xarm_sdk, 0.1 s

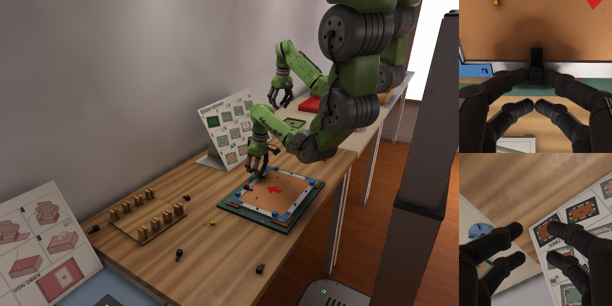R 517 -334 235, 12 -11 -99, 58 81 -1, 24, tips 18 -20 147, 18 20 147, -18 20 146, -18 -20 146. L 450 -11 49, 10 0 -99, 1 100 0, 13, tips 18 15 147, 18 -14 147, -18 -9 145, -18 7 144. Base. Camera -106 913 668, 54 -72 -44, -81 -58 -3
right.set_servo_cartesian([517.4, -333.8, 235.0, -179.2, 9.4, 144.5])
right.set_gripper_position(163)
right.move_thumb(18.2, -20.3, 146.7)
right.move_index(18.4, 20.0, 146.9)
right.move_middle(-18.4, 19.7, 146.5)
right.move_ring(-18.4, -19.7, 146.4)
left.set_servo_cartesian([450.1, -11.2, 48.6, -179.8, 5.9, 179.6])
left.set_gripper_position(88)
left.move_thumb(18.5, 14.9, 146.6)
left.move_index(18.4, -14.2, 147.2)
left.move_middle(-18.4, -8.6, 144.5)
left.move_ring(-18.4, 7.2, 144.3)
base.move(0.0, 0.0, 0.0)

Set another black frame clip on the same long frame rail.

right.set_servo_cartesian([517.1, -333.6, 235.1, -179.2, 9.3, 144.5])
right.move_thumb(18.2, -20.8, 146.8)
right.move_index(18.4, 20.6, 146.6)
right.move_middle(-18.4, 19.4, 146.5)
right.move_ring(-18.4, -19.2, 146.5)
left.set_servo_cartesian([449.6, -10.5, 45.9, -179.8, 6.0, 179.6])
left.set_gripper_position(107)
left.move_thumb(18.5, 16.9, 146.6)
left.move_index(18.4, -16.2, 147.2)
left.move_middle(-18.4, -10.6, 144.5)
left.move_ring(-18.4, 9.2, 144.3)
base.move(0.1, 0.0, 0.0)
